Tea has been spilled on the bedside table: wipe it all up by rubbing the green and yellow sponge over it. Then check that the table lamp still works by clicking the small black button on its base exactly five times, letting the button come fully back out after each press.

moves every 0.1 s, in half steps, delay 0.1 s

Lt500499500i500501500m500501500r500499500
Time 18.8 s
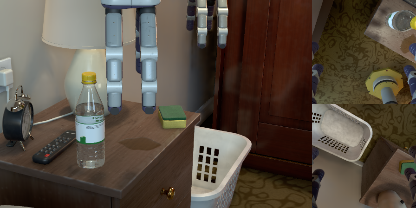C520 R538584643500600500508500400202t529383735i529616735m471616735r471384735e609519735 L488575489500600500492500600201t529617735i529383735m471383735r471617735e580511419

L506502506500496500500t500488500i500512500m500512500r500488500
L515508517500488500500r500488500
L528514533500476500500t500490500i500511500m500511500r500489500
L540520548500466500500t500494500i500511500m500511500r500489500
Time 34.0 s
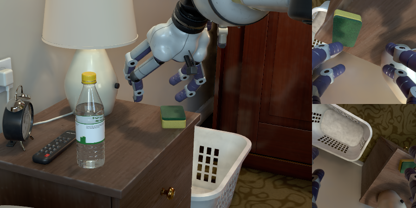C520 R538584643500600500508500400202t529383735i529616735m471616735r471384735e609519736 L500609584467579552410490458095t529560734i529439734m471440734r471560735e565525429

L480504495543476514500
L482506497539480514500
L486508497535482514500
L488506497531484512500
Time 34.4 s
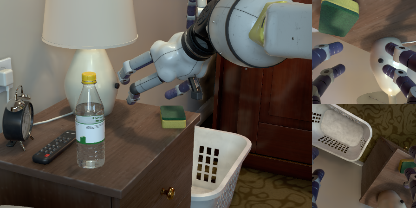C520 R538584643500600500508500400202t529383735i529616735m471616735r471384735e609519736 L495609584451559564419496442095t529560734i529439734m471440734r471560735e571539419

Re500500500 L492504498528488509500e519556475
L494502498518492507500
L498502500
L500504500504500502500
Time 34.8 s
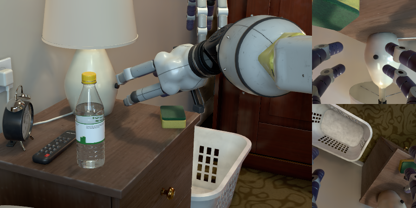C520 R538584643500600500508500400202t529383735i529616735m471616735r471384735e609519736 L494609584444548567423500436095t529560734i529439734m471440734r471560735e573547416

hold
hold
Lt500495502i500502501m500501502r500498501
Lt500468506i500510506m500508507r500490506
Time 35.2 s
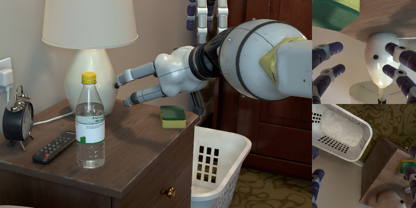C520 R538584643500600500508500400202t529383735i529616735m471616735r471384735e609519736 L494609584444547568423500436094t529559735i529440735m471440735r471560735e574548415

Lt500432503i500526512m500527513r500473512
Lt500407486i500534513m500537511r500464512
Lt500411468i500535507m500536506r500465507
hold
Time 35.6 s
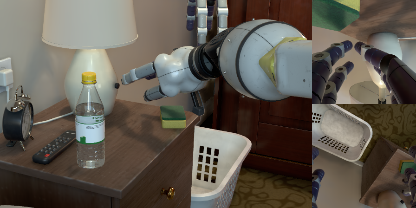C520 R538584643500600500508500400202t529383735i529616735m471616735r471384735e609519736 L494609584444547568423500436000t529472734i529455752m471472749r471528750e574548415

Lt500461473i500527498r500487499
Lt499482487i500513500m500504499r500496499
Lt492489490i500539487m500511489r500488489
Lt484510499i500541463m500508466r500493464
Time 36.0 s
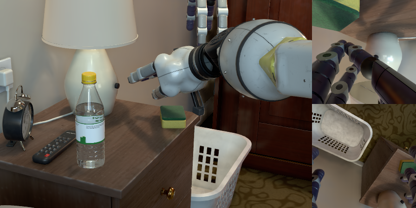C520 R538584643500600500508500400202t529383735i529616735m471616735r471384735e609519736 L494609584444547568423500436000t528468732i529451752m471488746r471511746e574548415

Lt476530503i500532434m500503438r500502438
Lt479534505i500528430m500495438r500506441
L498500500t492517500i500510457m500497462r500507461
Lt495508499i500494485m500494489r500503488
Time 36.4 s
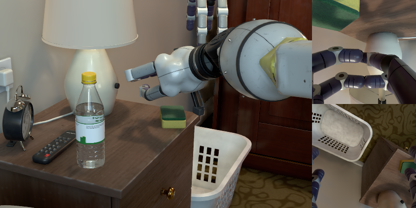C520 R538584643500600500508500400202t529383735i529616735m471616735r471384735e609519736 L494609584444547568423500436000t503499734i529484680m471487678r471515679e574548415

Li500496495m500494495r500503494
Lt498502500i500499495
L494500502t499500501i500501498m500498497
L480504509i500501499e487512513
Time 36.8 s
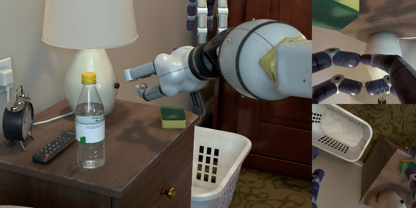C520 R538584643500600500508500400202t529383735i529616735m471616735r471384735e609519735 L493609584444547568423500436000t500501733i529480674m471482673r471518673e574548415

L465506516t500499501e479520521
L457508520t500499500e477522521
L457504518i500501499e479520521
L461502514t500499500
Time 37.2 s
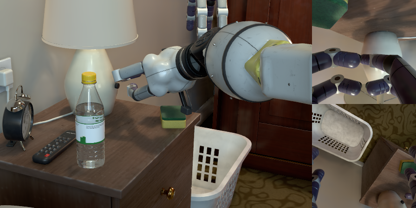C520 R538584643500600500508500400202t529383735i529616735m471616735r471384735e609519735 L484611588444547568423500437000t500501734i529481674m471482673r471518673e569552420

L471504511
L482504505
L490500504
L496498502
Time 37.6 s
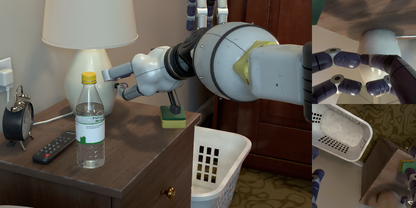C520 R538584643500600500508500400202t529383735i529616735m471616735r471384735e609519735 L480611590444547568423500437000t500500734i529482673m471482673r471518673e566552423

hold
Lt500501501
hold
L498500500
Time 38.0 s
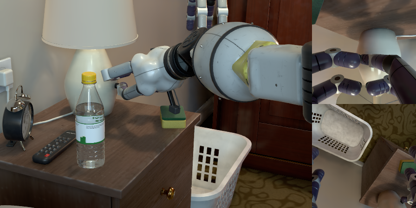C520 R538584643500600500508500400202t529383735i529616735m471616735r471384735e609519736 L480611590444547568423500436000t500499734i529482673m471482673r471518673e566553423

hold
L498500502
Lt500502501
hold
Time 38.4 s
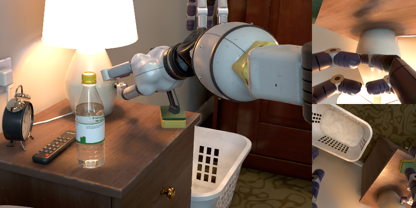C520 R538584643500600500508500400202t529383735i529616735m471616735r471384735e609519736 L479611590444547568423500436000t500499734i529482673m471482673r471518673e566553423

L498500500
Lt500502501
L504502498t500503501
L514500495
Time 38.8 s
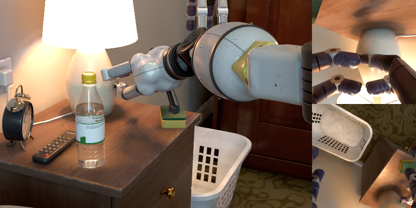C520 R538584643500600500508500400202t529383735i529616735m471616735r471384735e609519736 L480611590444547568423500436000t500499735i529482673m471482673r471518673e566553423

L518500493
L514500495t500499500
L502502498
L490502504
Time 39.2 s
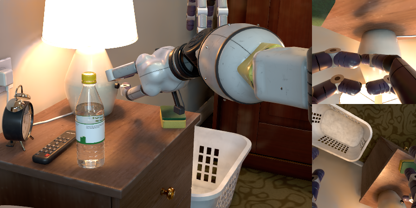C520 R538584643500600500508500400202t529383735i529616735m471616735r471384735e609519736 L482611588444547568423500436000t500501735i529482673m471482673r471518673e568553421

L484502507e489492512
L484502507
L488498505
hold
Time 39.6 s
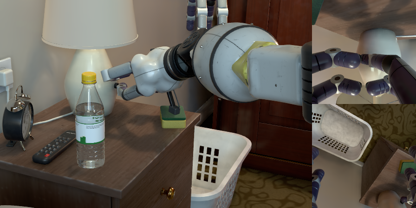C520 R538584643500600500508500400202t529383735i529616735m471616735r471384735e609519735 L479611590444547568423500436000t500499734i529482673m471482673r471518673e566552423

Lt500502500
hold
hold
L510500494t499503501
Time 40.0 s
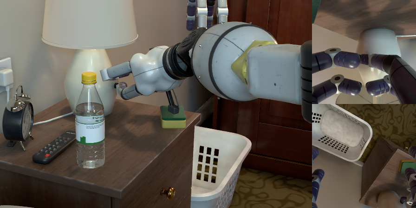C520 R538584643500600500508500400202t529383735i529616735m471616735r471384735e609519735 L479611590444547568423500436000t501498734i529482673m471482673r471518673e566552423

L520500491
L518500493
L508502498t500499500
L494500504
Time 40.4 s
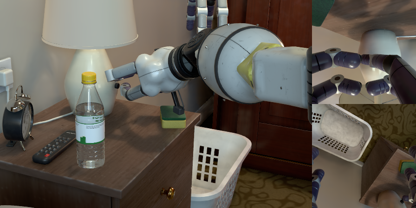C520 R538584643500600500508500400202t529383735i529616735m471616735r471384735e609519736 L482611588444547568423500436000t500501735i529482673m471482673r471518673e568553421

L486498507
L484500507
L486500503
L492500502
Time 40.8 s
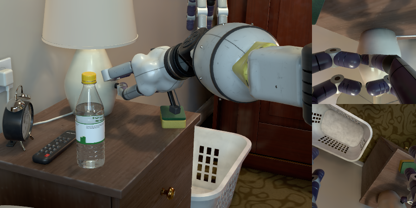C520 R538584643500600500508500400202t529383735i529616735m471616735r471384735e609519735 L479611590444547568423500436000t500499734i529482673m471482673r471518673e566553423

Le498490502
Lt500502501
Lt500503501
L500502500
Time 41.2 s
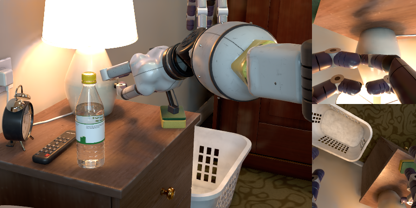C520 R538584643500600500508500400202t529383735i529616735m471616735r471384735e609519735 L479611590444547568423500436000t500498734i529482673m471482673r471518673e566552423

L510502496t500504502
L520500493
L518500493
Lt500499499
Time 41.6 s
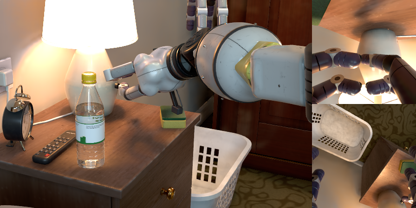C520 R538584643500600500508500400202t529383735i529616735m471616735r471384735e609519736 L482611589444547568423500436000t500502736i529482673m471482673r471518673e567553421

L494502502
L484500507
L482500507
L488500505
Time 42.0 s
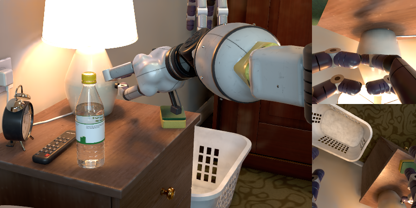C520 R538584643500600500508500400202t529383735i529616735m471616735r471384735e609519735 L479611590444547568423500436000t500500734i529482673m471482673r471518673e566553423

L494498502
hold
hold
Lt500502502
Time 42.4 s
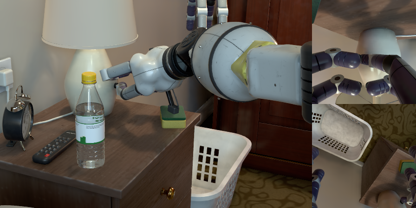C520 R538584643500600500508500400202t529383735i529616735m471616735r471384735e609519735 L479611590444547568423500436000t500499734i529482673m471482673r471518673e566553423

L500500500
L510500496t500503502
L520502493
L518502495
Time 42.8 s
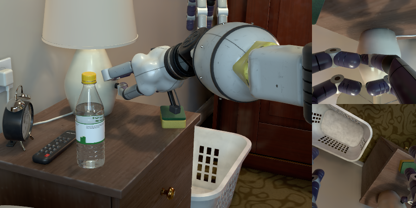C520 R538584643500600500508500400202t529383735i529616735m471616735r471384735e609519736 L481611589444547568423500436000t500501736i529482673m471482673r471518673e567553422

Lt500500499
L494502502t500499499
L484500505e492492510
L482500505e489486513
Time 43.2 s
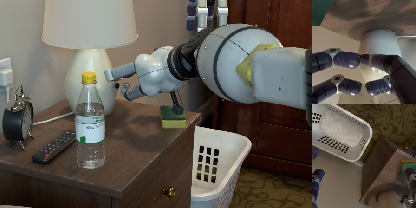C520 R538584643500600500508500400202t529383735i529616735m471616735r471384735e609519735 L480611589444547568423500436000t500500735i529482673m471482673r471518673e567553422

L488498505e491494512
L494500504
hold
Lt500502501
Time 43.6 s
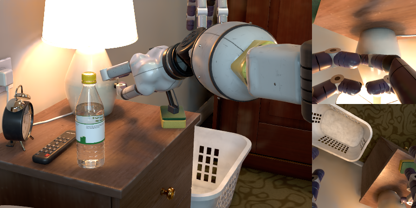C520 R538584643500600500508500400202t529383735i529616735m471616735r471384735e609519735 L479611590444547568423500436000t500498734i529482673m471482673r471518673e566552423

Lt500503501
L502500498
L520500491t500504502
L543500484
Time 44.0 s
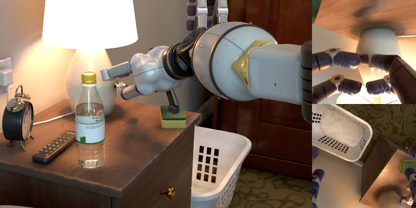C520 R538584643500600500508500400202t529383735i529616735m471616735r471384735e609519736 L481611589444547568423500436000t500500735i529482673m471482673r471518673e567553422

L561492479498500498500t500501500e530496467
L573484472496500492500t500499499e536482464
L584470470495500488500t500498499e538470464
Re500500500 L588464470493500484500e538468466
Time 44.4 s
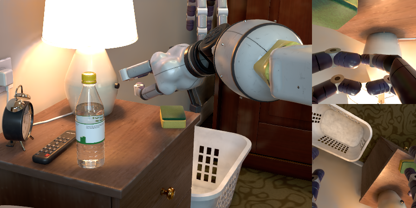C520 R538584643500600500508500400202t529383735i529616735m471616735r471384735e609519736 L496607583445550567423502436000t500501735i529482673m471482673r471518673e575550414

L592460468493500480500e538468468
L586462470493502480500e533474472
L569472477493504484500e529480481
L547478486495504488500
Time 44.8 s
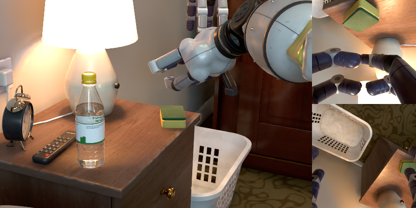C520 R538584643500600500508500400202t529383735i529616735m471616735r471384735e609519736 L514600576451559564424509435000t500500734i529482673m471482673r471518673e583546407

L526490493496502492500
hold
hold
hold
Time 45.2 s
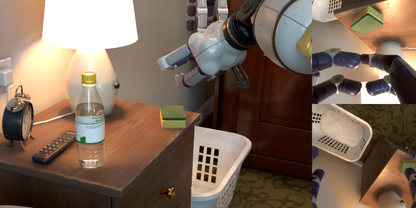C520 R538584643500600500508500400202t529383735i529616735m471616735r471384735e609519736 L518599575454562564424510435000t500500734i529482673m471482673r471518673e584545407

Lt500501501i500500501m500500501r500500501
Lt504517506i500495517m500495517r500505517
Lt512553512i500469548m500469548r500531548
Lt520582507i500428558m500428558r500572558
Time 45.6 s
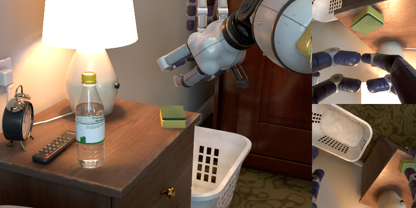C520 R538584643500600500508500400202t529383735i529616735m471616735r471384735e609519736 L518599575454562564424510436025t506524742i529473698m471473698r471527698e584545407

Lt519587495i500413537m500412537r500588537
Lt513552492i500439510
Lt509530491i500472498m500472498r500528498
hold
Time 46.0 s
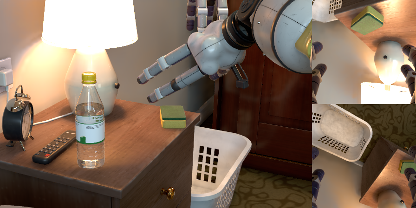C520 R538584643500600500508500400202t529383735i529616735m471616735r471384735e609519736 L518599575454562564424510436198t527610738i529386735m471386736r471614735e584545407

hold
hold
hold
hold
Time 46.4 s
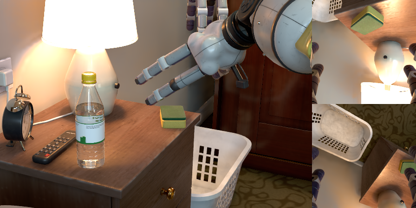C520 R538584643500600500508500400202t529383735i529616735m471616735r471384735e609519736 L518599575454562564424510436201t529617735i529383735m471384735r471616735e584545407

hold
hold
hold
hold
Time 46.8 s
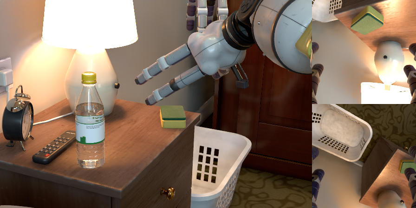C520 R538584643500600500508500400202t529383735i529616735m471616735r471384735e609519736 L518599575454562564424510436201t529617735i529383735m471384735r471616735e584545407

hold
hold
hold
hold
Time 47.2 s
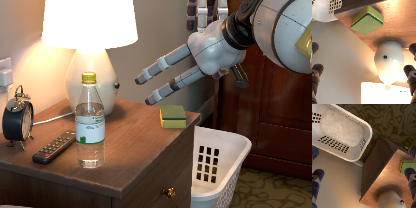C520 R538584643500600500508500400202t529383735i529616735m471616735r471384735e609519736 L518599575454562564424510436201t529617735i529383735m471384735r471616735e584545407

hold
hold
hold
hold
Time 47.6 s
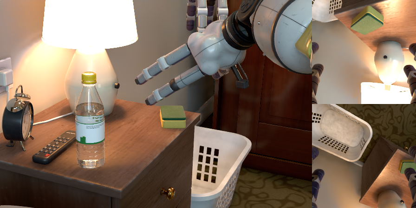C520 R538584643500600500508500400202t529383735i529616735m471616735r471384735e609519736 L518599575454562564424510436201t529617735i529383735m471384735r471616735e584545407

done
